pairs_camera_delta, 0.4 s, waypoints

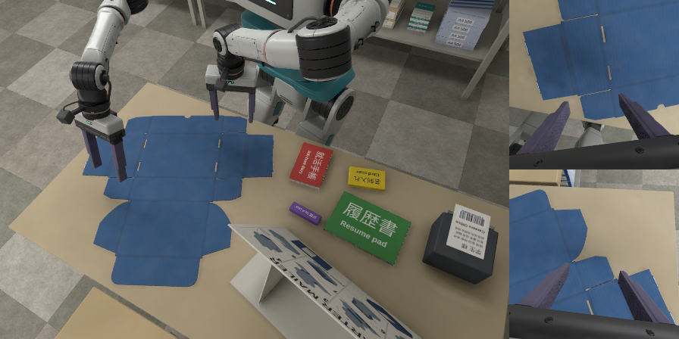R -392 0 918, -7 81 58, -84 -36 40, 90. L -61 -157 1002, -1 55 83, -100 -8 4, 90. Base. Camera 823, -6 -55 -83

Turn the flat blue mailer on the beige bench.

R: position x=-15 y=+14 z=+7 rotation rx=-2.1 ry=-1.1 rz=+0.3 | L: position x=-3 y=-6 z=+17 rotation rx=+0.4 ry=-2.1 rz=-1.8 | base forward=+0 left=+0 turn_left=+0.0
